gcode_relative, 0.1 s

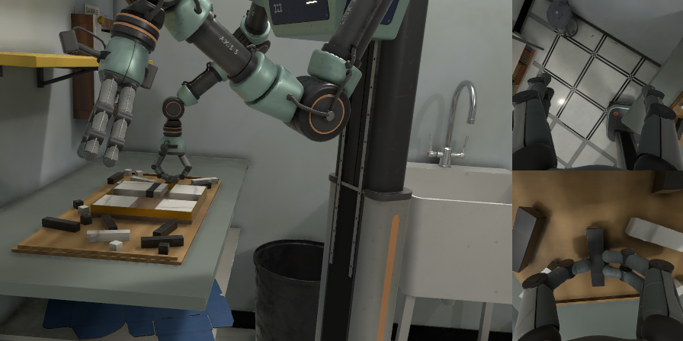R 213 -579 24, 0 0 -100, 85 -53 0, 14, tips 0 -17 129, 12 14 130, -12 14 130. L 546 243 289, 36 16 -92, 3 -99 -16, 126, tips 0 75 145, 12 -74 147, -12 -74 147. Base. Camera 614 866 410, -43 -88 -22, -90 42 6

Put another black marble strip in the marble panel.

T1 G91 G1 X0.2 Y0.2 Z5.5 A0.0 B0.0 C0.0 S0.0
T1 M100 (thumb) 0.0 1.2 -0.4
T1 M100 (index) 0.0 -1.0 -0.5
T1 M100 (middle) 0.0 -0.9 -0.4
